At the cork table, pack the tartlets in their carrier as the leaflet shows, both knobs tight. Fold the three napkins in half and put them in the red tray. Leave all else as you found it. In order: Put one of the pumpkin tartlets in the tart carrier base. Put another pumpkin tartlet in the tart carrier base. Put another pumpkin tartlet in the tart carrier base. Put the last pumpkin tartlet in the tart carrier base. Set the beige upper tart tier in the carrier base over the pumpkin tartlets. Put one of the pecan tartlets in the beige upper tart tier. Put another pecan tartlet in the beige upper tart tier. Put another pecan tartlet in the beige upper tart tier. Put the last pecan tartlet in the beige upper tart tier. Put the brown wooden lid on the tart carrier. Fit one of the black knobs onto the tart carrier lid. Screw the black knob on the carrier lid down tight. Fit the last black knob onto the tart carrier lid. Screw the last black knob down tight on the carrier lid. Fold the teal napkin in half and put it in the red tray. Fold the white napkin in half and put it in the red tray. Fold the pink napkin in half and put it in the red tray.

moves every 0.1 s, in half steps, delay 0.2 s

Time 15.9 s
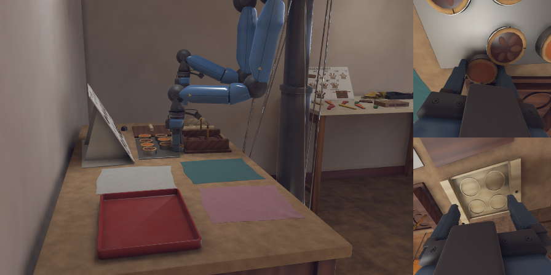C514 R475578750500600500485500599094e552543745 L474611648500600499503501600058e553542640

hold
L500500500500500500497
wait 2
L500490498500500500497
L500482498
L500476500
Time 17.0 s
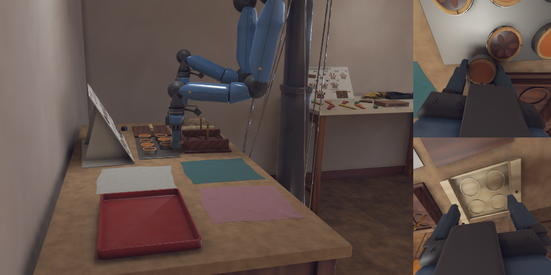C514 R475578750500600500485500599094e552543745 L474606648500600499503501600053e553542640

L500496500
hold
L500498500500500500497
hold
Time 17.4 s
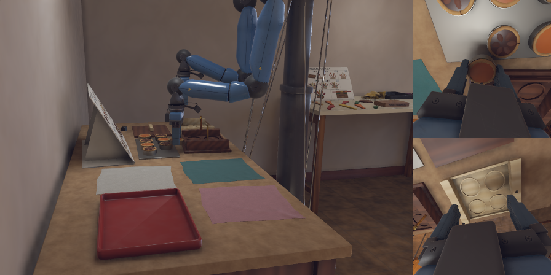C514 R475578750500600500485500599094e552543745 L474604647500600499503501600052e553542640

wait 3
L500500500
L500500500500500500490
L500500500500500500490
L500500500500500500490
hold
L500498500
hold
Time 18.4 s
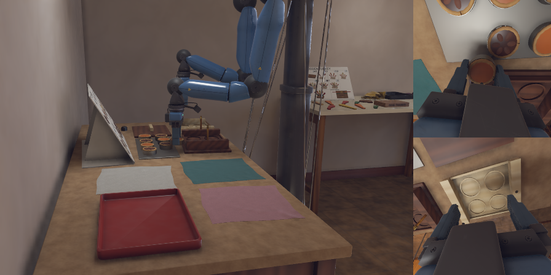C514 R475578750500600500485500599094e552543745 L474604647500600499503501600051e553542640

hold
L500500500500500500504
hold
hold
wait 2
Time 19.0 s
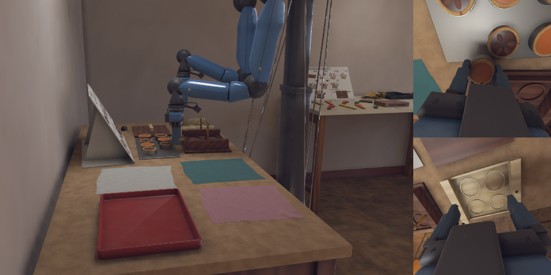C514 R475578750500600500485500599094e552543745 L474604647500600499503501600046e553542640

hold
hold
L500500500500500500514
L500502500
